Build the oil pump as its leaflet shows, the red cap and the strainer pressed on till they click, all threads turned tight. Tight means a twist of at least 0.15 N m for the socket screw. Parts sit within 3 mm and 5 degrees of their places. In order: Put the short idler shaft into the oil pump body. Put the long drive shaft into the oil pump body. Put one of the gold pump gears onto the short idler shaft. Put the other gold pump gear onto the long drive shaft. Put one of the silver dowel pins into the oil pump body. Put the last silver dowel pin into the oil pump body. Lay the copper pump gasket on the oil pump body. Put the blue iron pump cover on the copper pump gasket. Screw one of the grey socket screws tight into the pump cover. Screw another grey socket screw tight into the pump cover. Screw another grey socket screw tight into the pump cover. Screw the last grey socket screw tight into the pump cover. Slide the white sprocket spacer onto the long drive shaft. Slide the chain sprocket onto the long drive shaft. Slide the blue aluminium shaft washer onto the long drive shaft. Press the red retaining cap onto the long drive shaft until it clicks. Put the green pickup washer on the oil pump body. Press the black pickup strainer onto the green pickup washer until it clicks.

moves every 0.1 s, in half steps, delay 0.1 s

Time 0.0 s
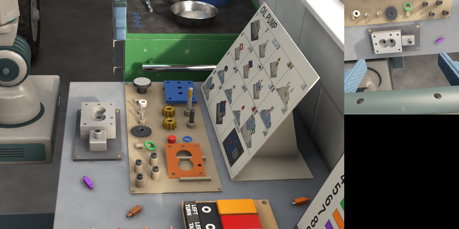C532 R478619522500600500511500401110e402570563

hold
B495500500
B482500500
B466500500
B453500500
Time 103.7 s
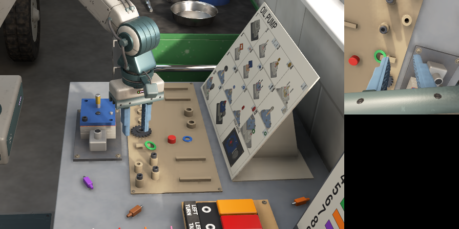C532 R489675506499600500415499447035e423585556

R544502476499408498500
R535508479499426498500
R526518484500448500500
R514524493500472500500
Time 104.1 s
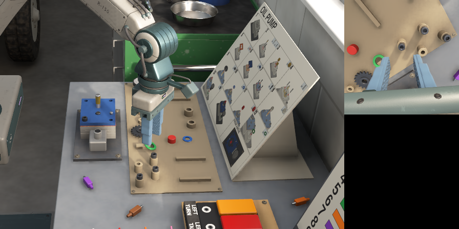C532 R498677501499600500460500408035e429590549

R506526498
R500516500
hold
hold
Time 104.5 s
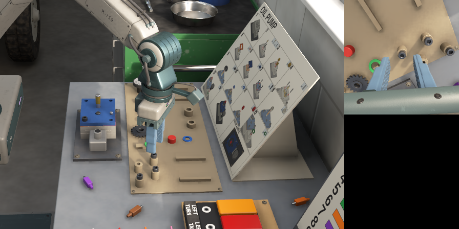C532 R499681501499600500468500405035e431592547

hold
R498510501
R498520501500500500486
R500528500
R500526500
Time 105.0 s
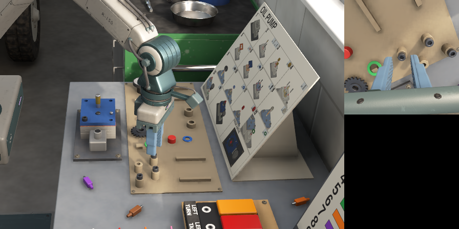C532 R499684501499600500468500405021e432593547

R500522500
R500514500
hold
hold
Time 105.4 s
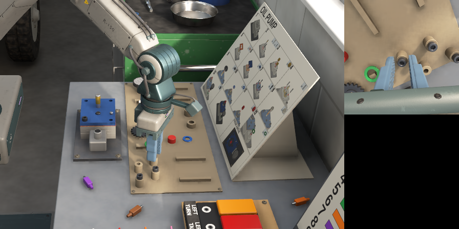C532 R499688501499600500468500405021e433594546

R500500500500500500479
hold
hold
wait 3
R500482500
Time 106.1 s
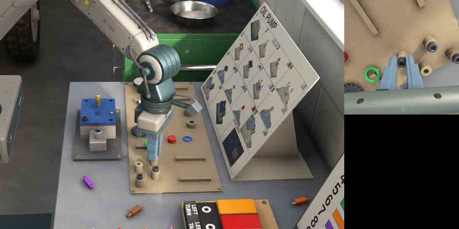C532 R499688501499600500468500405012e433594546

R498460501
R498436501
R497428503500496500500
R492446513500476500500
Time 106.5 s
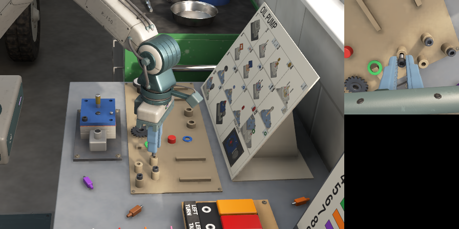C532 R499680501499600500468500405012e431592547

R484474527500454500500
R472492542500428500500
R466498554500408500500
R462498560500398500500
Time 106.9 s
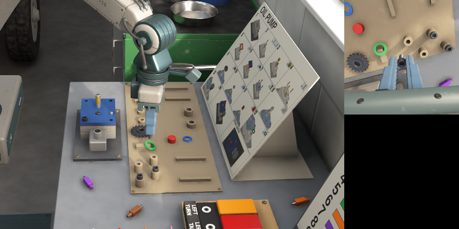C532 R496673506500600500499500400012e424587549

R464500559501396502500
R464500559501394502500
R463500562501394502500
R461498563500394500500
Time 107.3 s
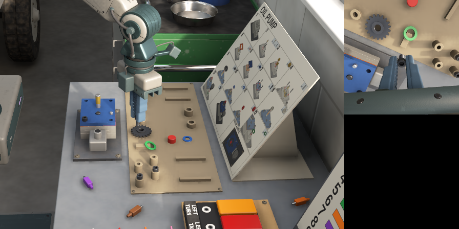C532 R488673518499600500568500427012e414580552

R462500560502394499500
R464500561502394499500
R464500561501394502500
R463498562500394500500
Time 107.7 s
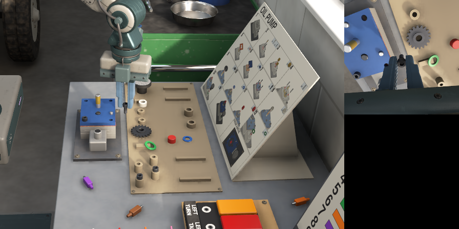C532 R480673531500600500600500496012e404576555

R464500559500396500500
R467500552500408500500
R475500543501424502500
R484500527503452501500
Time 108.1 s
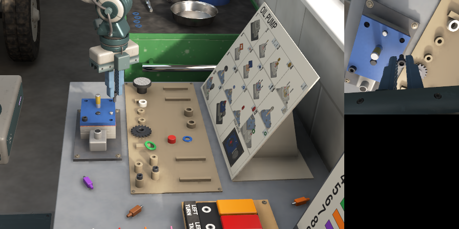C532 R472673544500600500576500565012e396573559

R492502513502476499500
hold
hold
R500500500
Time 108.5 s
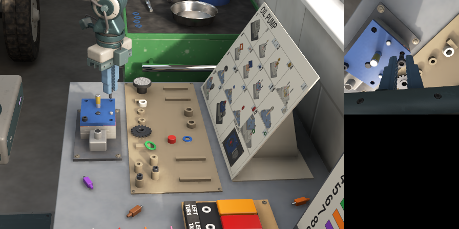C532 R470673547500600500559500581012e393572560

hold
hold
R501506502
R501512502501500502500
R500512500
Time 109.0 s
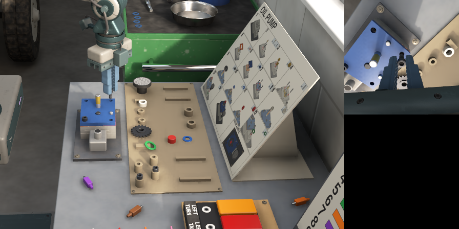C532 R470674548500600500559500581012e394572560

R500510500
R500510500
R500512500
R500510500
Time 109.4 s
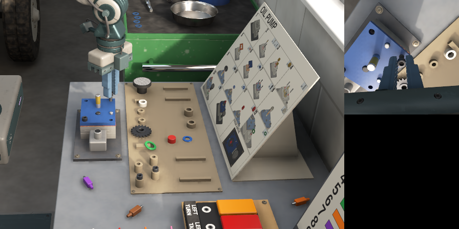C532 R470676548499600501559500581012e395573559

R500510500
R500510500
R500510500
hold
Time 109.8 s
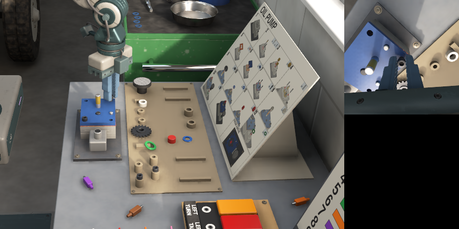C532 R470679548499600501559500581012e396573559

hold
R500500500500550500500
R500500500500600500500
R500500500500620500500
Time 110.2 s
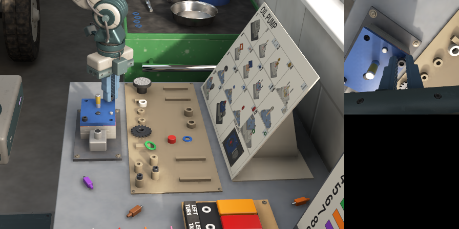C532 R470679548499600501577500564012e397573559

R500500500500620500500
R500500500500622500500
R500500500500622500500
R500500500500622500500
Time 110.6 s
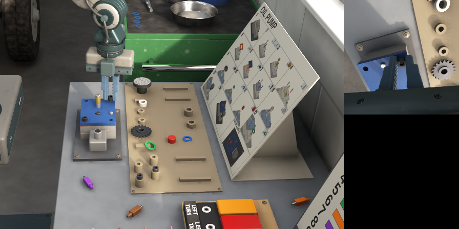C532 R470679548500600501598500481012e396573560

R500500500500622500500
R500500500500622500500
R500500500500622500500
R502500499500622500500
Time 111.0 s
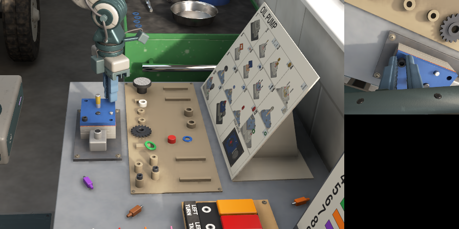C532 R470679548500600500547500412012e396573561

R502500499500622500500
R502500499500624500500
R502500499500624500500
R502500499500622500500
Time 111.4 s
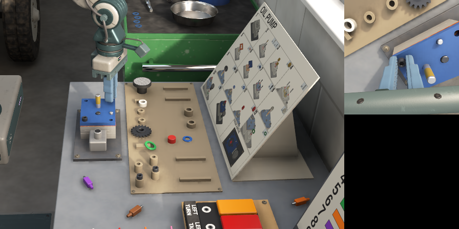C532 R470679548500600499460499408012e397573563

R502500499500622500500
R502500499500622500500
R502500499500622500500
R502500499500622500500
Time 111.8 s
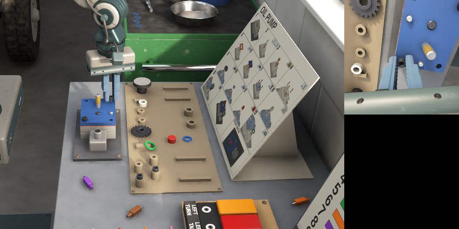C532 R470679548499600499404499474012e397573564

R500500500500622500500
R500500500500622500500
R500500500500622500500
R500500500500622500500
